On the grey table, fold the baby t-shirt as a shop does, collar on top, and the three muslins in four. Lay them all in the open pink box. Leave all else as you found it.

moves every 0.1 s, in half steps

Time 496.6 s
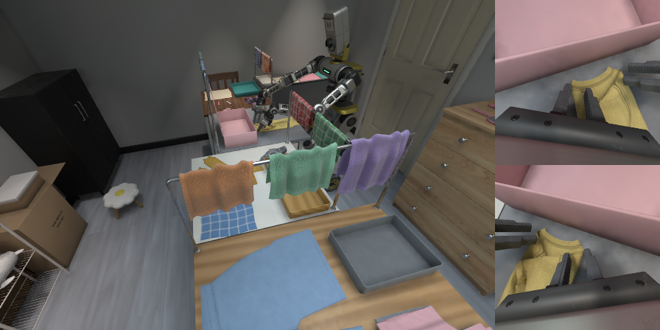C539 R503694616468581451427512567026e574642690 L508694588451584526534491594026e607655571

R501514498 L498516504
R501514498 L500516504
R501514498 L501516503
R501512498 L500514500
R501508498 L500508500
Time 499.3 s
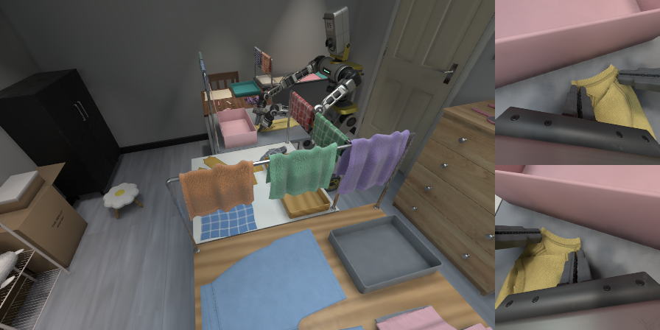C539 R505698614469581451427513567003e575643688 L509698590451583525534492594004e608657572

R500502500502500501504 L500506500501500498504
R500500500500500500500 L502504501
R500498500 L503500499500500500500
R502494501499500502500 L504496500
R504486502 L506490501
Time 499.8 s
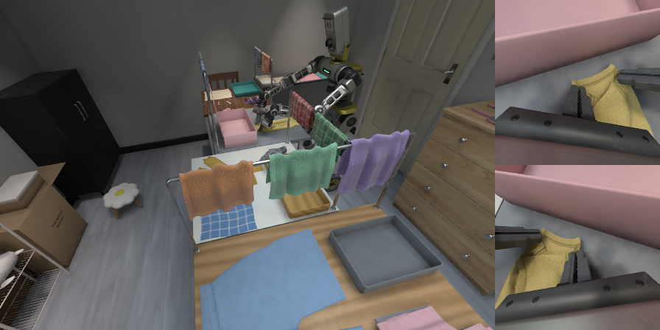C539 R506697614468581451427512567003e575644690 L509697590451583525534492594004e608657572

R505480503501500503500 L506480501499500502500
R507476504500500504500 L508476502498500504500
R512472504 L512472504500500504500
R513470505498500504500 L514468503500500504500
R516466504499500506500 L517466502500500504500
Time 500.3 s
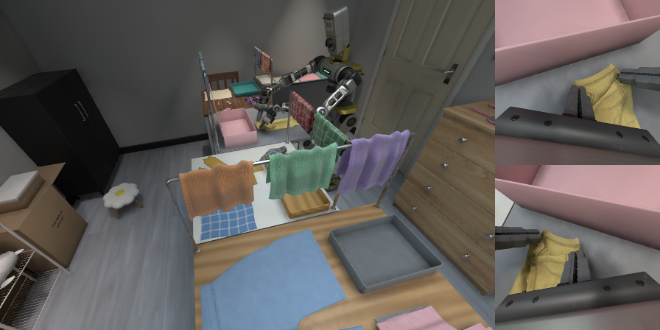C539 R508689615465579450427510567003e574644697 L512689591448582525534494594004e611659569

R520466505499500506500 L518466505499500506500
R520464505499500506500 L521464506499500506500
R521464506499500506500e494490533 L523464507499500506500
R526464506499500506500 L524466505499500506500
R526466506499500506500 L528466507499500506500
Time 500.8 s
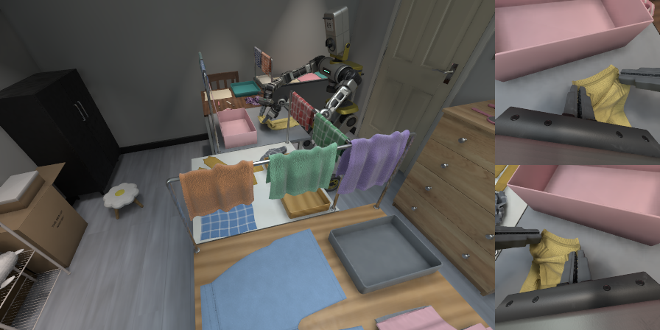C539 R515679617460577450426506567003e572642706 L519679593443578524534497594004e616661564

R528468507499500506500 L530468506499500506500
R528470507498500508500 L529470506498502508500
R529474508498500508500 L530476506498502508500
R531478509498500508500 L531478509498500508500
R533480510497500510500 L536480509498500508500
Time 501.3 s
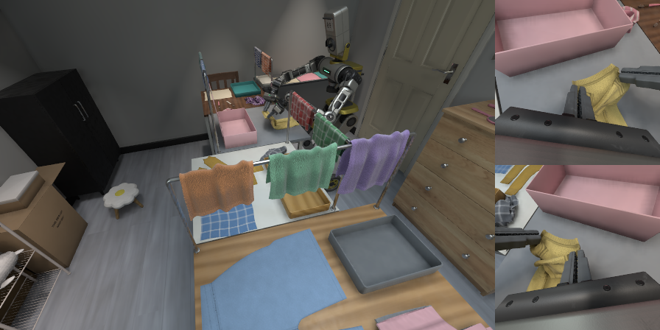C539 R523672619454572448426501567003e573643714 L528672595437574522535501594004e622664560

R536480509497500510500 L536478509497500510500
R538480508499498511500 L538480510499500511500
R538482510499500511500 L540482509498500513500
R539486511498500513500 L540486509498500513500
R539490511498500513500 L540490509496500512500
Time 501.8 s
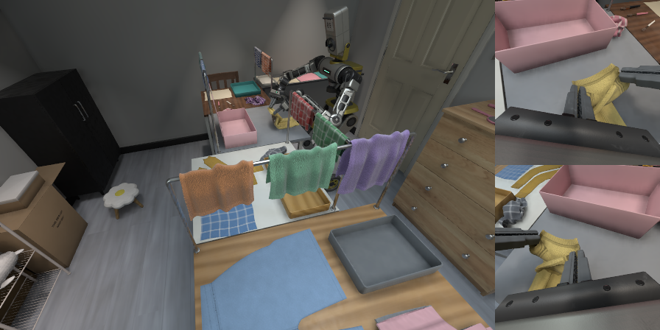C539 R534667622447566447426494567003e574645721 L539667598429567521534507594004e631667556

R539494511498500513500 L540494509496500512500
R540498509498500513500 L540498509498500513500
R538504508497500514500e509512518 L540502509497500514500
R538508510497500514500 L540506509497500514500
R539512511497500514500 L540512509497500514500
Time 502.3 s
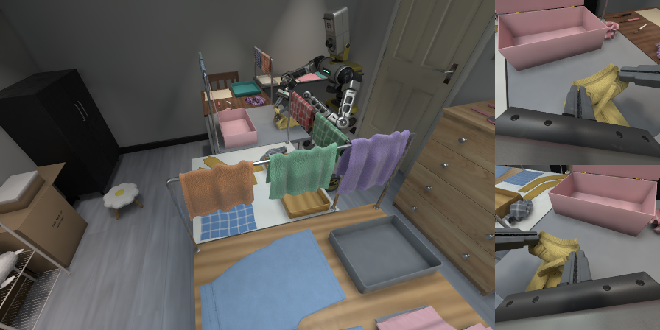C539 R545667625439557445427487567003e577649726 L550667600421558519532514594004e643672554

R539512511499500515500 L540514509496500516500
R539514511498500517500 L539516511496500516500
R538516510496500516500 L538516510496500516500
R536518509496500516500 L536516509496500516500
R534520508497500514500 L537518507497500514500
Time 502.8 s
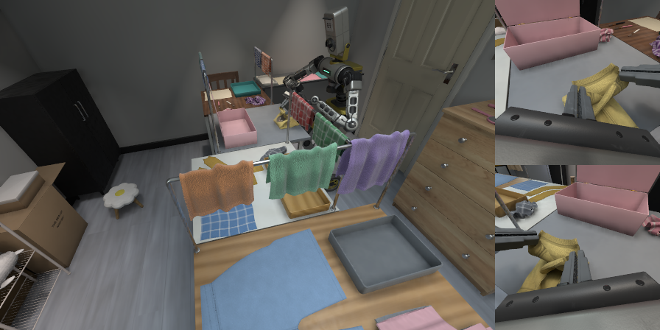C539 R555672628431545443430478568003e583656729 L561672603413545517530522593004e660676554

R533522510497500514500 L534522508497500514504
R531524509496500516500 L530524506496500516500
R528524507497500514500 L528524507497500514500
R524522505498500513500 L524524505498500513500
R520522505499500511500e517514506 L521522504497500510500
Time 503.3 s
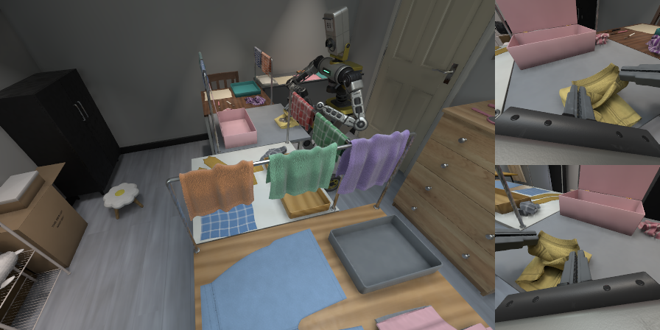C539 R563678630426534442433471569003e590664732 L568678605407534517527528592004e677677558

R515520505499500511500e513510505 L518520505497500510500
R512516504498500508500 L513516505498500508500
R510512503500500504500 L510512503
R505508503501500503500 L504510500499500502500
R502506501499502502500 L503506499
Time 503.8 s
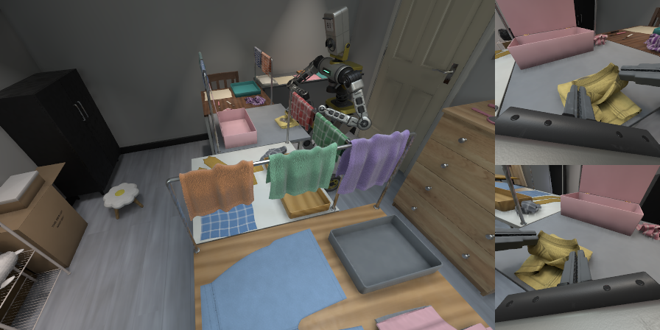C539 R566681631424529442435468569003e593666733 L571682606406529516525530592004e685677562

L503502499499500502500
hold
hold
R502500501501500503500 L502500501499500502500
R505500503500500504500 L504500502500500504500
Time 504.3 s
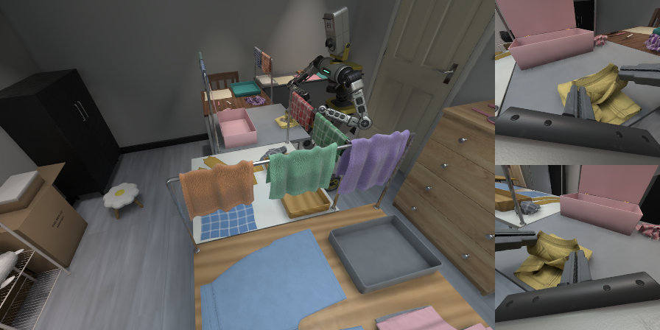C539 R566682631423528442436467569003e594667733 L572682606405528516525531592003e686677562

R510502503499500506500 L508502502499500506500
R512502504497500510500 L513504502498500508500
R512504504498500513500 L513504502497500510500
R512506504499500511500 L513506502498498513500
R512506504499500511500 L513506502498498513500
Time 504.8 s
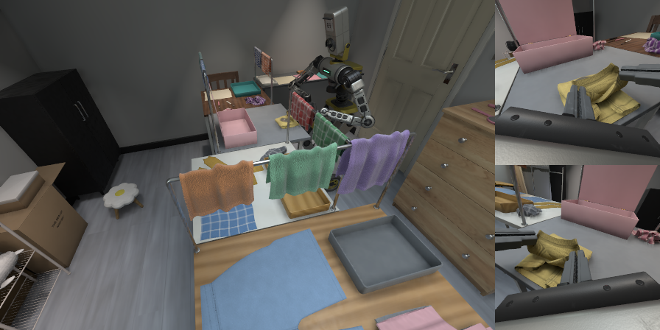C539 R569683631421520442439463570003e597669734 L575683607403519516521534591003e693677568

R513508502498500513500 L513508502496500512500
R511510501496500512500 L511510501497500510500
R510512503497500510500 L511512501499500511500
R510514503499500511500 L508512502498500513500
R508514502499500511500 L508516502497500510500
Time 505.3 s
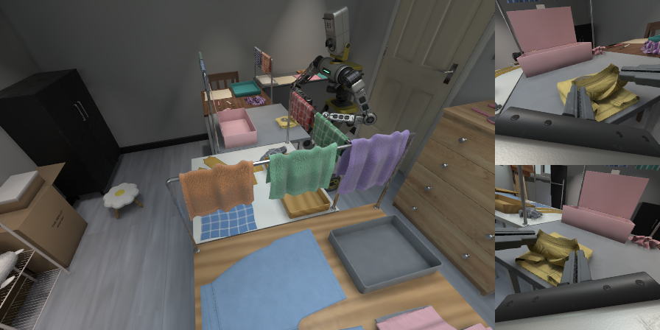C539 R572686632420510441443458571003e600672734 L578686607402509516518538591003e701678580

R506512501498500508500 L506512501497500505500
R504508500 L504508500498500504500
R502504501499500502500
hold
R500500500
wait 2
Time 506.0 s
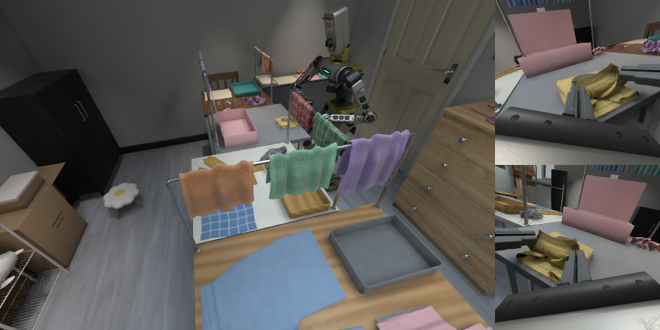C539 R573687632419507441444457571003e602673734 L579688607401507516517540590003e703678585

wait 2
R504502502 L504502500
R507504504 L509504500
R511506505 L513506500
R513508505 L513508500
R512508504e500500500 L512508499
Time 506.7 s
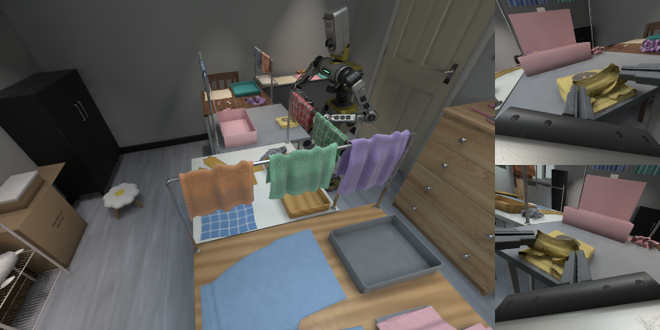C539 R575688633420507441444457571003e603673735 L581689607401507516517540590003e706677587

R509506505 L509506500
hold
hold
R500500500
L503500499
hold
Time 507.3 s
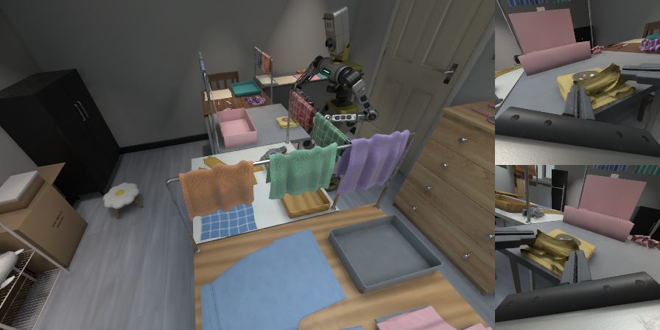C539 R577689633419507441444457571003e603673735 L582690607401507516517540590003e707676588

L500500500
R502500501500500500519 L500500500500500500518
R504500502 L503500499
R505500503 L505500498
R507500504503500499500 L510498498
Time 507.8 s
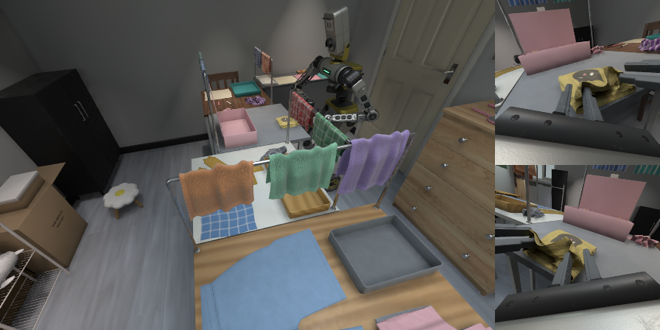C539 R577689634419507441444457571022e603673735 L583690607401507516517540590021e708675588

R511498505 L513498497499498497500
R511498505 L513500497
R510500507501502498500 L513500497
R510500507 L511498496501500498500
R511500505 L513500497
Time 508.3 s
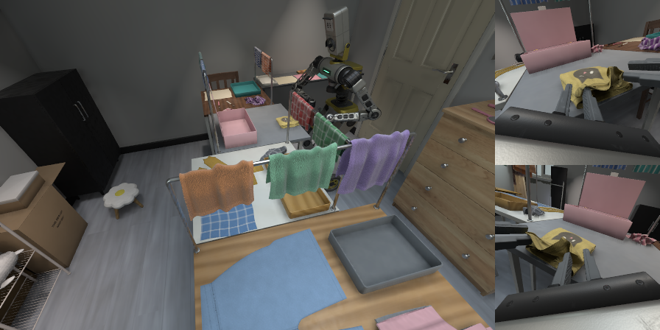C539 R580689636419509442444456571022e605674736 L586689606402509515517539590021e711673588

R508500502 L510500498
R505500503 L505500498
L503500499499500497500
hold
L500500500500500500500
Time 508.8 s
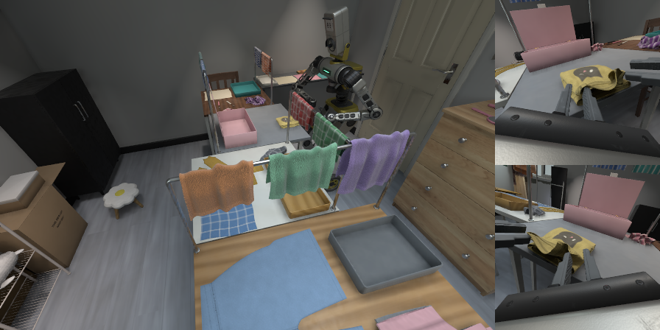C539 R581689636419509442444456571022e605674737 L588689606402510515518539590021e712672587

hold
hold
R501498503501500498500 L501500498
R501498507 L504500493499498497500
R500500513501502498500 L506500488
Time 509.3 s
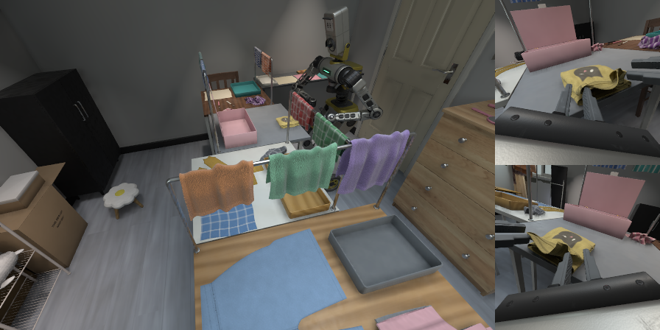C539 R581689637419510442444456571022e605674737 L588689605402511514517539590021e713671587

R501500516501502498500 L505500485500498496500
R500500518504502497500 L506500483500498496500
R499500520 L509500482498498495500
R501500521502502496500 L509500482498498495500
R502500519502502496500 L506500483500498496500
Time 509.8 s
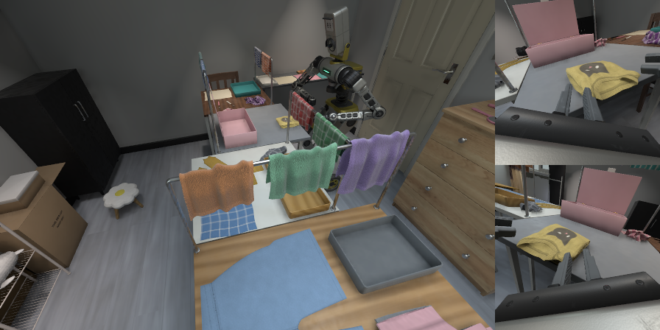C539 R581689642418513444444456571022e606672742 L590689601402515513518539590021e715668583

R500502518 L506500483500498496500
R500502518501502498500 L508500484498496495500
R502500514e495492509 L506500488
R500500509501500498500e495492506 L505500491499500497500
R498500504
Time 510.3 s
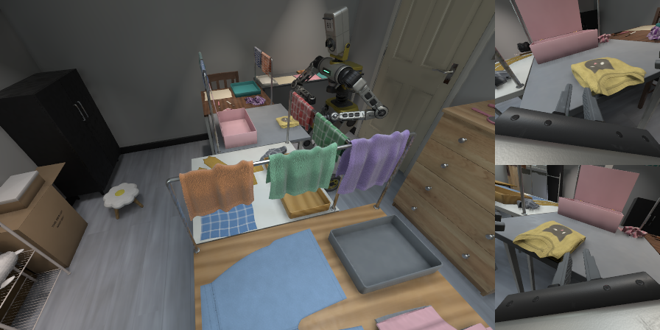C539 R582689646418515445444457571022e606670745 L592689597402519511518539590021e716666579

L501500498
hold
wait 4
R500496500 L500498500
R500486500e501488498 L500488500e500488500
R500472500e501472498 L500472500e500472500
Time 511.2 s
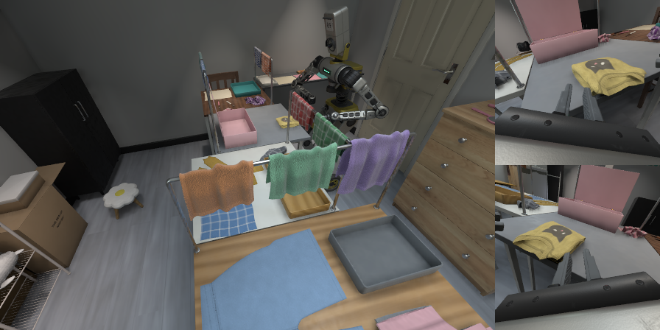C539 R581688646418515445444457571022e606669745 L592688597402519511518539590021e716665579

R500460500e499462497 L500458500e499460497
R500452500e498460499 L500450500e499458493
R500454500e500462500 L500454500e500460496
R500462500e500462500 L500462500e500462500
R502464501e501462498 L500464500e499462502
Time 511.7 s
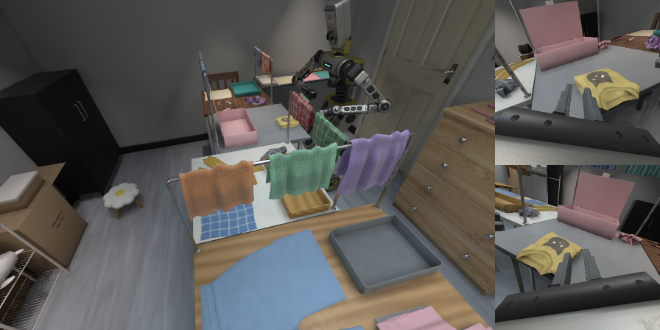C539 R581676646418516445444457571022e606658745 L592676597402519511518539590021e716654577

R500464500e501462498 L500464500e499462502
R500462500e501462498 L500462500e499462502
R500462500e501462498 L500462500e499462502
R500462500e501462498 L500460500e500462500
R500464500e501462498 L500464500e499462502
